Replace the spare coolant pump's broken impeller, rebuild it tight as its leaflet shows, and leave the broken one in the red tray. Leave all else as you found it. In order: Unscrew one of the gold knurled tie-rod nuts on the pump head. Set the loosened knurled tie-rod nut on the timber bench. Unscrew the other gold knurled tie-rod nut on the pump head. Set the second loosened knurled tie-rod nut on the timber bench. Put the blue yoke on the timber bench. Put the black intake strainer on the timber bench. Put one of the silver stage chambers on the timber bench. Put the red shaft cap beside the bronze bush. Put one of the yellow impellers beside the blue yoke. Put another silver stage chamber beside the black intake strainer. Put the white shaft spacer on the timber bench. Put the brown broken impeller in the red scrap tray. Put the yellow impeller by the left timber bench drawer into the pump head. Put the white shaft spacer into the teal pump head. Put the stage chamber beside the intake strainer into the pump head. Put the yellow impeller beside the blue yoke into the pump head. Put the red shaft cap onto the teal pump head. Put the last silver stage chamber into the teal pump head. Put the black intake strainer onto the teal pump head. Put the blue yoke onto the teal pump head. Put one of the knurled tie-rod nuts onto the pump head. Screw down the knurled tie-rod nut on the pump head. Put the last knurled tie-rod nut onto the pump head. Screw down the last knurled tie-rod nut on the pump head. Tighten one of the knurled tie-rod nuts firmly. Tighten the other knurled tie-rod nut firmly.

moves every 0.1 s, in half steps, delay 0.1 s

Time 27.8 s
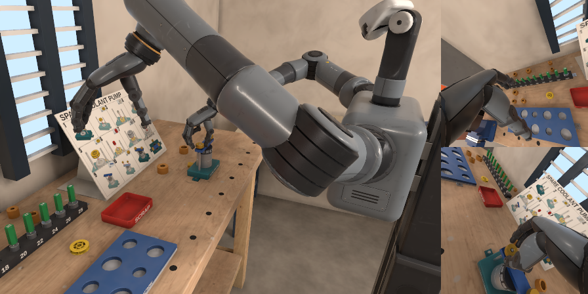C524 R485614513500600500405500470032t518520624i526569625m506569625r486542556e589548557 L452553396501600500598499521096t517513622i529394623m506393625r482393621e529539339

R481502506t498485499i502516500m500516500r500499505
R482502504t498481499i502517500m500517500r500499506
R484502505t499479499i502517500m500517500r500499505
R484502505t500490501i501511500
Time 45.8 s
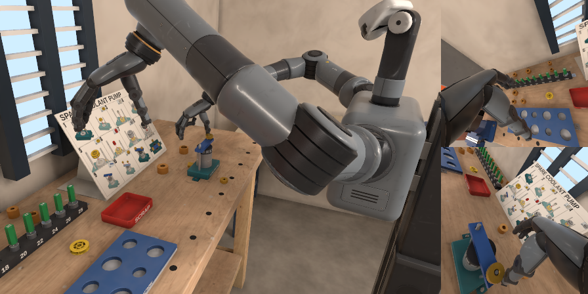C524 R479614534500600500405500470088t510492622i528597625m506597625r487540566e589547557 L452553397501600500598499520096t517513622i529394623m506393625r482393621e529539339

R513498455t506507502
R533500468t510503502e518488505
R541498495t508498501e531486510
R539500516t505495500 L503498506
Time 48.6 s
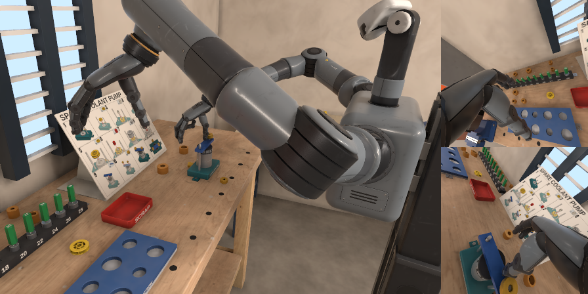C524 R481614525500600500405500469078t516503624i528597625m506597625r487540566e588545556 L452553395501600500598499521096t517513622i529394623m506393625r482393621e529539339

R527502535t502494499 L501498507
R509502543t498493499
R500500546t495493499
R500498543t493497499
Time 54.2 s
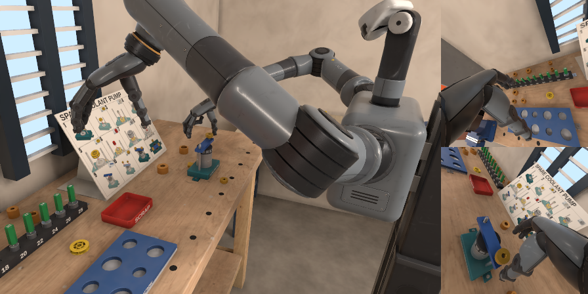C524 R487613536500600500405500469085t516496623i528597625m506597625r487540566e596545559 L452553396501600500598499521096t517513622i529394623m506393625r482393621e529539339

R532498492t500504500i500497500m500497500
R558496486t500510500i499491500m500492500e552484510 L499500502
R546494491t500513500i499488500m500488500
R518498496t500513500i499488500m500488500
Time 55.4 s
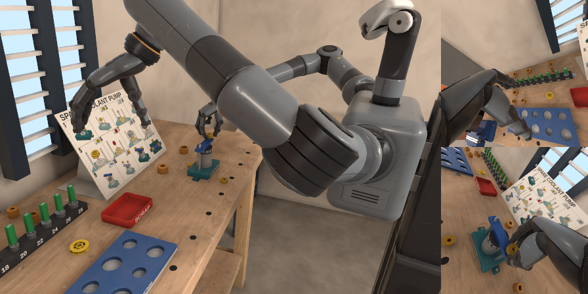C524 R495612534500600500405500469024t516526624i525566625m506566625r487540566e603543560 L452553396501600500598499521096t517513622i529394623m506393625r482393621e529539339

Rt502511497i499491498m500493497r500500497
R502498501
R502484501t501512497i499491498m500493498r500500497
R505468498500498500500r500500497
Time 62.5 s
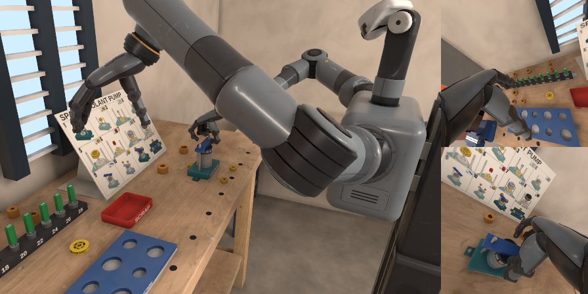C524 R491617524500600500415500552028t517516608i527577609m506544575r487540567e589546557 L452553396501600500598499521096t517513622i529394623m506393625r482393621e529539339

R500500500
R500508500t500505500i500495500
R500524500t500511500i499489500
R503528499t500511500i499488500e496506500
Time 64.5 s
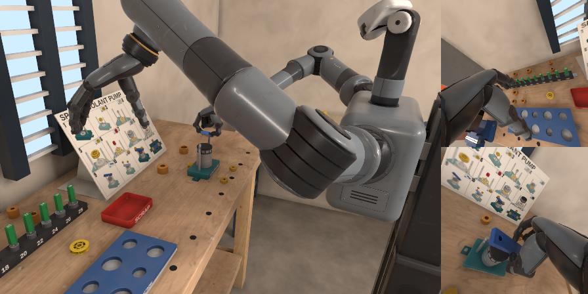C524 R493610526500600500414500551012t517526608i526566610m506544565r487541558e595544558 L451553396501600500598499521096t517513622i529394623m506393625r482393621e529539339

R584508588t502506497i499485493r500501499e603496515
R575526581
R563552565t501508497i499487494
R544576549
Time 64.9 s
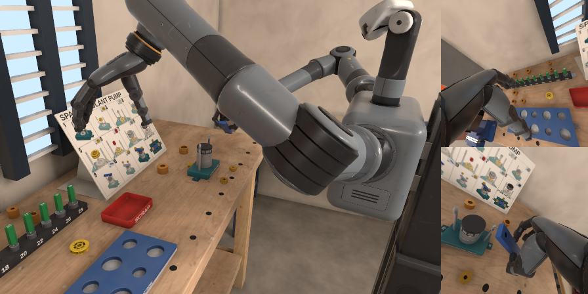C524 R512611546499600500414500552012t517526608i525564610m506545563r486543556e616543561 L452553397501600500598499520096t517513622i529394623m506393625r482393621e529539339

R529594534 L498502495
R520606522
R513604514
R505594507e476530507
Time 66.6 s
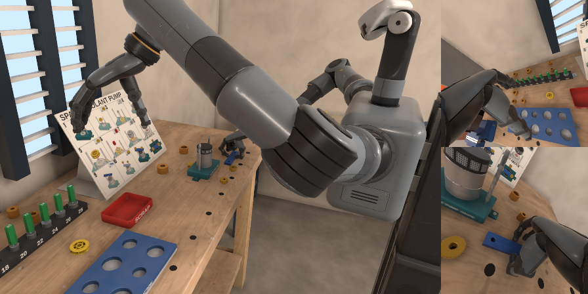C524 R518644553500600500414500552015t516524608i526566610m506545563r486543556e617555564 L452553397501600500598499521096t517513622i529394623m506393625r482393621e529539339

R501464498i501506500m500499505r500499505
R500478500t501499499m500500506r500499505
Ri500502499m500500506r500499505
Rm500500506r500499505
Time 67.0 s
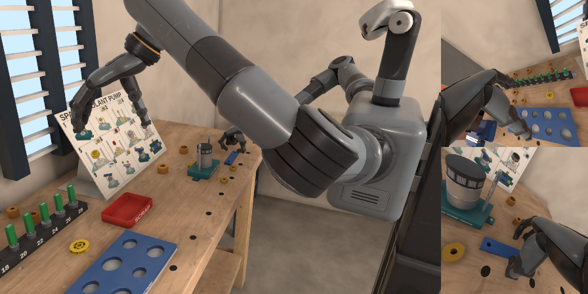C524 R519638553500600500414500552022t517520608i526572610m506544569r487542561e620553563 L452553396501600500598499521096t517513622i529394623m506393625r482393621e529539339

Rm500499505r500499505
hold
Rt500498504i500503506m500500506
Rt500490512i501514514m500504522
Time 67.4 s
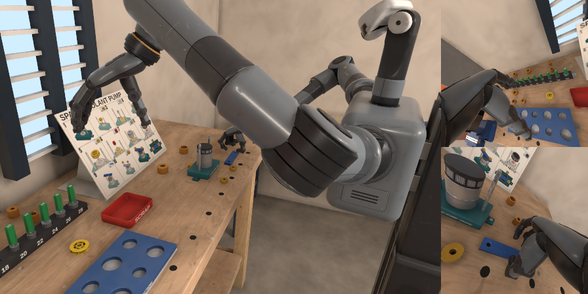C524 R518638553500600500414500552021t517520608i526573609m506544574r487540566e620552564 L452553396501600500598499521096t517513622i529394623m506393625r482393621e529539339

Rt500477515i502526514m500525541
Rt500473510i502527507m500549542
Rt500478502m500557525
Ri501507499m500536507
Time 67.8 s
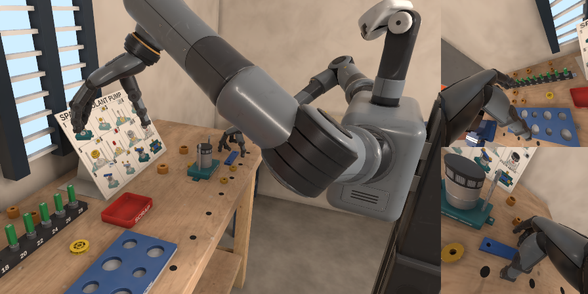C524 R518638553500600500414500552068t517499623i528600625m506567617r487541567e620552563 L452553396501600500598499521096t517513622i529394623m506393625r482393621e529539339

Rm500518500
hold
R500498500t500508502i500498501m500497500
R500476500500498500500t500511502i499492501m500489500
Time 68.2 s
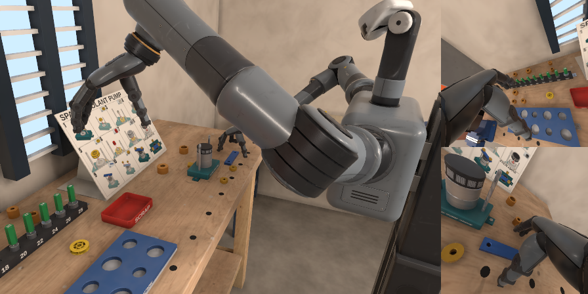C524 R518638553500600500414500552096t517488622i529605624m506606625r487541567e620552563 L452553396501600500598499521096t517513622i529394623m506393625r482393621e529539339

R499450497500496500500i499489501m500489500
R495424493500492500500i500499500m500501500
R490408485500490500500t500509500i500499500m500499500r500500498
R481404476500490500500t500501500i500498500m500498500r500499500e503466490
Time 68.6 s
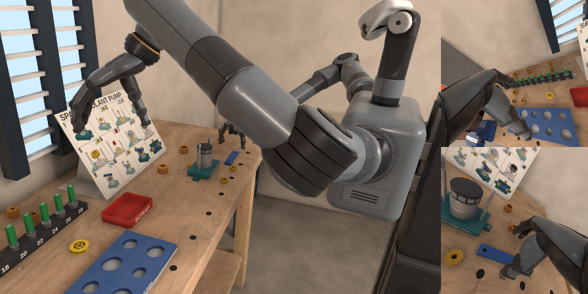C524 R517626552500600500412500548082t517499624i528598625m506598625r487541567e623549563 L452553396501600500598499521096t517513622i529394623m506393625r482393621e529539339

R471410466500490500500t500503501i500497500m500495500r500499500e486468492
R454428450500490500500t500497500i500498500m500498500r500500501e459478496
R441450437501490498500e436482497
R433472430501490498500e420486493
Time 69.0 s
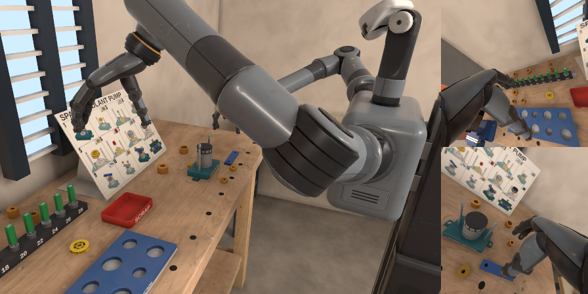C524 R510609543499600500409500541076t517501624i528594625m506594625r487540566e620543561 L452553396501600500598499521096t517513622i529394623m506393625r482393621e529539339

R431490426500490500500e414494490
R431508425500490500500e412502487
R438522430499490502500e415510484
R457534454499492502500e442516489
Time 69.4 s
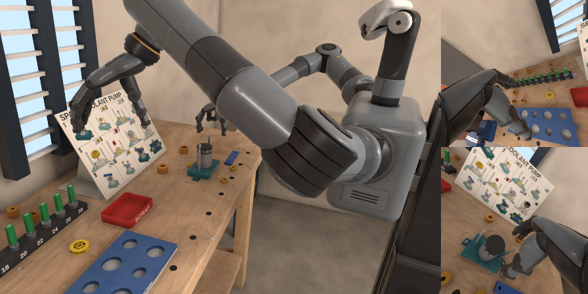C524 R497607530501600500406500535078t517500624i528594625m506594625r487540567e601541559 L452553396501600500598499521096t517513622i529394623m506393625r482393621e529539339

R482542479e471518496
R497532496499498502500
hold
L502498501
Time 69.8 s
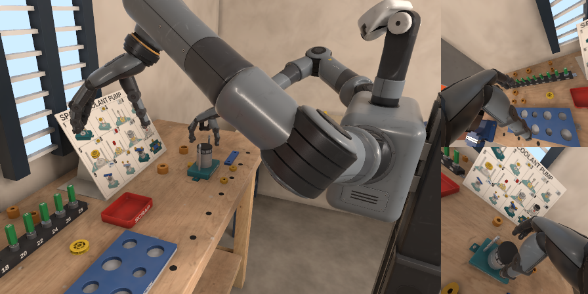C524 R490615523500600500405500531078t517500624i528594625m506594625r487540567e593544558 L452553396501600500598499521096t517513622i529394623m506393625r482393621e529539339

hold
R500502500t500501500m500498500
R499524502t500506500i499494500m500492500
R501546503t500510500i499490500m500488500
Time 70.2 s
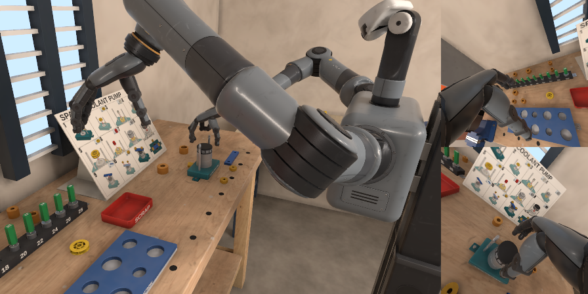C524 R491615523500600500405500531076t517500624i528593625m506593625r487540567e593545558 L452553396501600500598499521096t517513622i529394623m506393625r482393621e529539339

R501540503t500510500i499491500m500488500
Rt500510500i499491500m500489500
Rt500509500i499491500m500495500
R501498498t500499500i500501500m500499500
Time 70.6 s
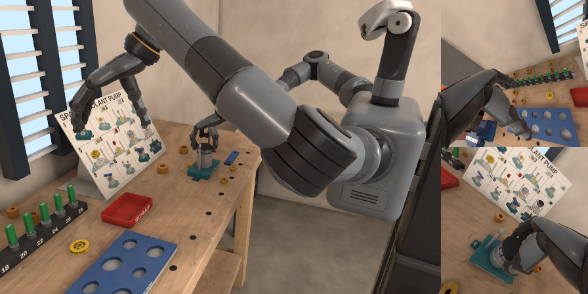C524 R491622524500600500405500531053t517511624i527581625m506580625r487540567e592548558 L452553397501600500598499521096t517513622i529394623m506393625r482393621e529539339

Rt501507499i500501499m500496498r500500498
R500498500t501514498i500497499m500492498r500500497
R500482500t501517498i500493499m500491498r500500497
R501460498t501519498i499491499m500488498r500500497
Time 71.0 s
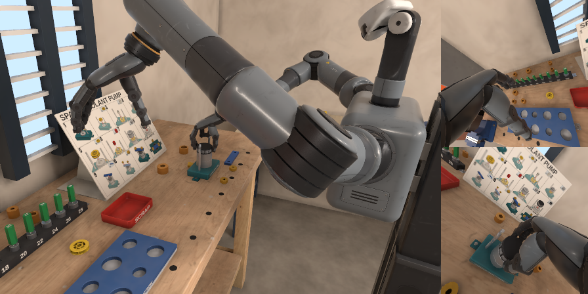C524 R491621524500600500405500531051t517513624i527581625m506579624r487540564e592548558 L452553396501600500598499521096t517513622i529394623m506393625r482393621e529539339

R502434488i499490499m500487497r500500497e508464493
R503420472r500500497
R507438440t501519497i499492499r500500497
R511472408501500498500
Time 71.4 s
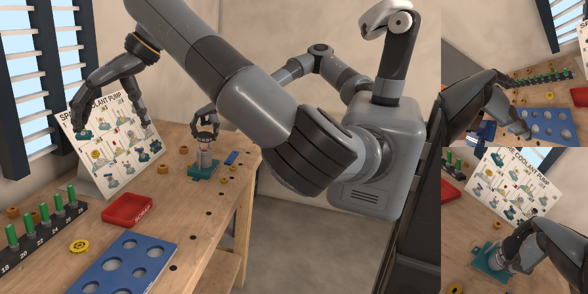C524 R491607519499600500405499532050t517512624i527580625m506578624r487540561e593542557 L452553396501600500598499521096t517513622i529394623m506393625r482393621e529539339

R511504395m500488498r500501497
R509524398e443500472
R507556415e442514473
R507582436r500501499
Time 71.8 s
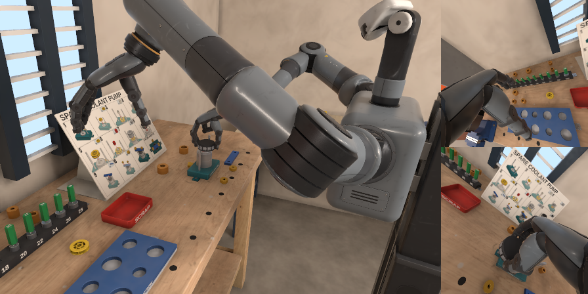C524 R493609498500600500405500531050t517512624i527580624m506578625r487541557e584540552 L452553396501600500598499521096t517513622i529394623m506393625r482393621e529539339

R506600460
R502606479
R501598489e472552492
R501584494e480544494
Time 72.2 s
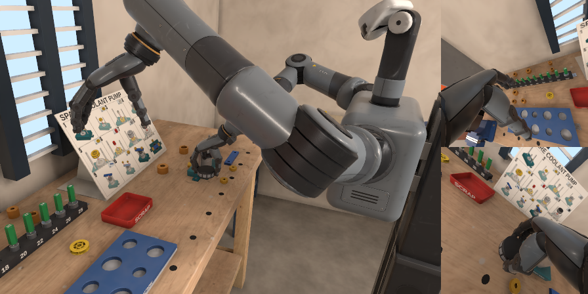C524 R494631489500600500405500531050t517512624i527580624m506578625r487542557e574551549 L452553396501600500598499521096t517513622i529394623m506393625r482393621e529539339

R501560498e488534496
R502538501
R502516501
hold
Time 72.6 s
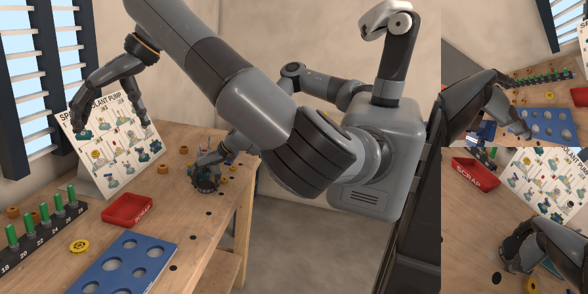C524 R494642489500600500405500531050t517512624i527580624m506578625r487542557e570558548 L452553396501600500598499521096t517513622i529394623m506393625r482393621e529539339

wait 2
Rt500511499i500496500m500493499
Rt500501500i500499500m500499500
R500498500t500499500i500501500m500501500
R500492500t500499500i500502500m500502500
R500472500500498500500t500499500i500502500m500502500
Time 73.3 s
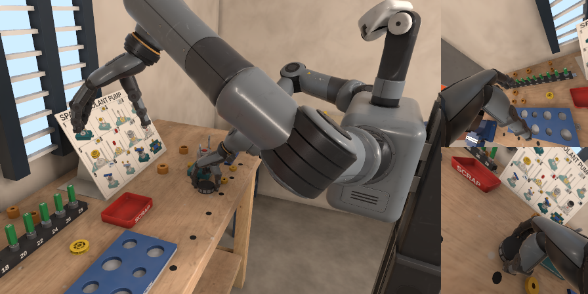C524 R494642489500600500405500531053t517510624i527580625m506579625r487542557e570558548 L452553396501600500598499521096t517513622i529394623m506393625r482393621e529539339

R499446502500494500500t500498500i500503500m500502500
R500420504500486500500t500493500i501507500m500509500r500499503e527448512
R502404510500478500500t500489500i501512500m500513500r500499505e538436514
R499400522500474500500t500492500i501509500m500511499r500499505
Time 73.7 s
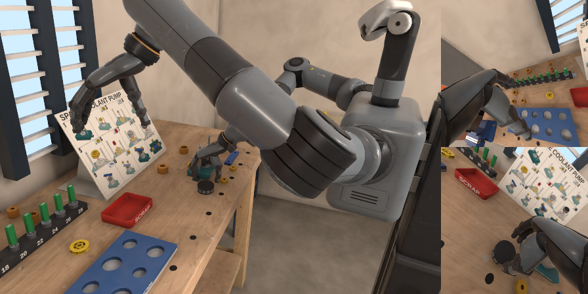C524 R494631490500600500403500526060t517507624i527585625m506583625r487542557e574552549 L452553396501600500598499521096t517513622i529394623m506393625r482393621e529539339

R497404535500472500500r500499506
R494420558500472500500r500499505
R491442579500474500500
R490468595500474500500r500500502
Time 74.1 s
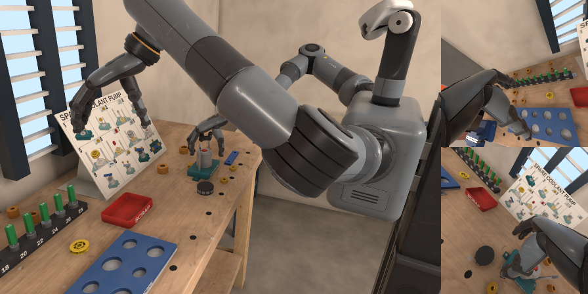C524 R493611497500600500400499506078t517499624i528594625m506594624r487540565e586541554 L452553396501600500598499521096t517513622i529394623m506393625r482393621e529539339

R489492601500474500500e546496516
R489522592500474500500e528504511
R491544577500476500500
R494554545501484498500
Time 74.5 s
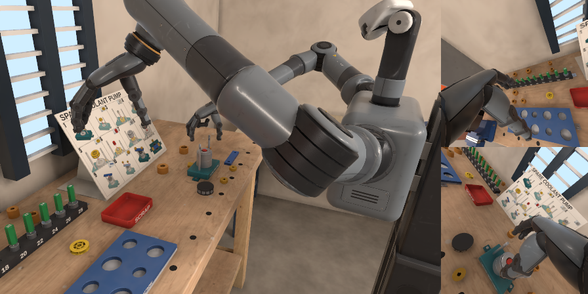C524 R491609518499600500401499486078t517499624i528594625m506594624r487540567e596540557 L452553396501600500598499521096t517513622i529394623m506393625r482393621e529539339

R499550515
R500530500
R501510498
hold
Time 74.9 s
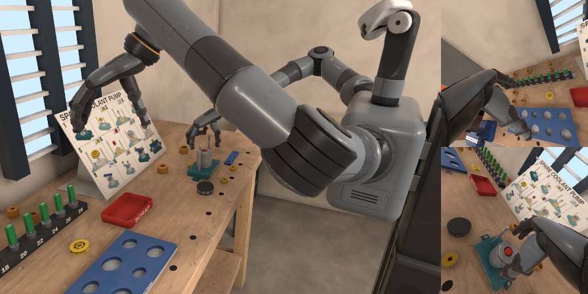C524 R490619524501600500402501479078t517499624i528594625m506594624r487540567e595544558 L452553397501600500598499521096t517513622i529394623m506393625r482393621e529539339

hold
R503524499t500503500i500497500m500497500
R503544499t500508500i499491500m500491500
R502542501t500512500i499488500m500488500
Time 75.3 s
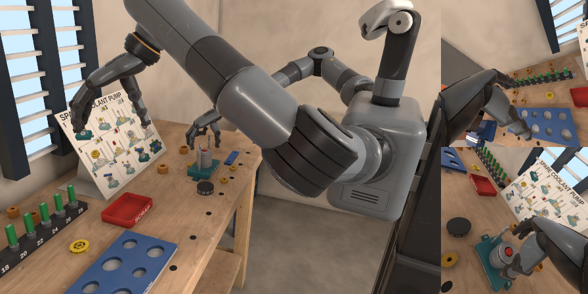C524 R491621523500600500402500480077t517500624i528593625m506594624r487540567e595545559 L452553396501600500598499521096t517513622i529394623m506393625r482393621e529539339

R500524500t500511500i499488500m500488500
R500512500t500511500i499490500m500489500
Rt500508500i500501500m500495500
Rt500502500i500499500m500499500
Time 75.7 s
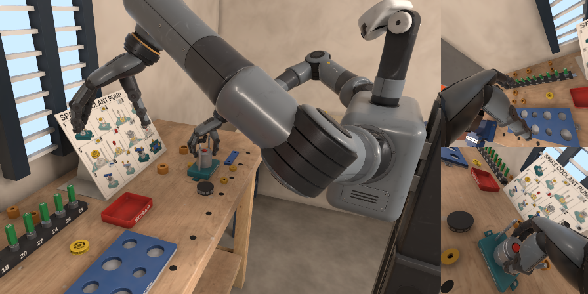C524 R491627523500600500402500479052t517511624i527580625m506580624r487540567e594548559 L452553396501600500598499521096t517513622i529394623m506393625r482393621e529539339

R502498501t501509499i500495499m500497499r500500498
R500486500t501515498i499490499m500493498r500500497
R500466500t501517498i499490499m500491498r500500497
R500434500t501519497i499488499m500489498r500500497e512468495
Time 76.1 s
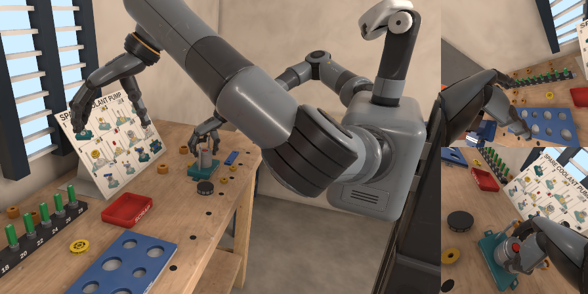C524 R491627523500600500402500479051t517512624i527581624m506580625r487540566e594548559 L452553396501600500598499521096t517513622i529394623m506393625r482393621e529539339

R500410496r500500497e515458492
R493404487r500500497e510458490
R482414474500500500500r500500497e490468485
R463442451e461478479
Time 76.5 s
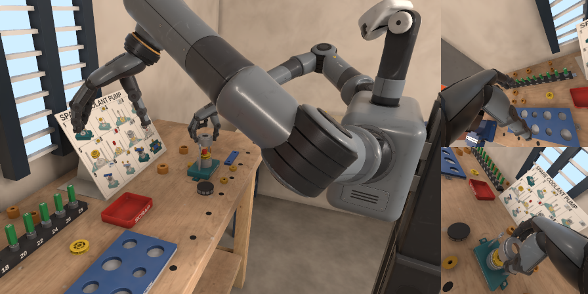C524 R490610522500600500402500480050t516512623i526579625m506579624r487540561e597540558 L452553396501600500598499521096t517513622i529394623m506393625r482393621e529539339

R446474428t502519498i499490499m500491498r500501497e435488470
R437496419e422496463
R437508419e421502457
R445528425r500501499
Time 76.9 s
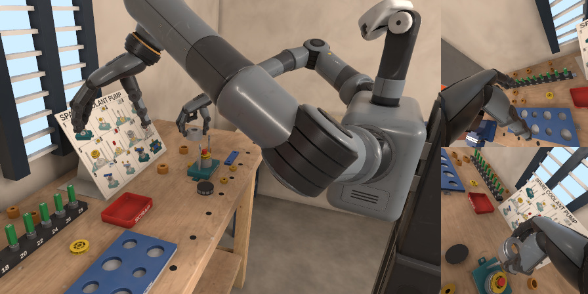C524 R482602511500600500402500480050t516512624i526579625m506579624r487541558e585537551 L452553397501600500598499521096t517513622i529394623m506393625r482393621e529539339

R453552436
R464576453
R474590468
R484600480e466548484
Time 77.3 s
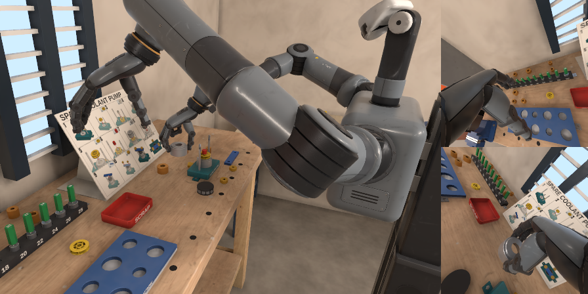C524 R469612495501600500402501479050t516512624i526579625m506579624r487542557e570543543 L452553396501600500598499521096t517513622i529394623m506393625r482393621e529539339

R490600488
R497588494
R501572498
R502550501
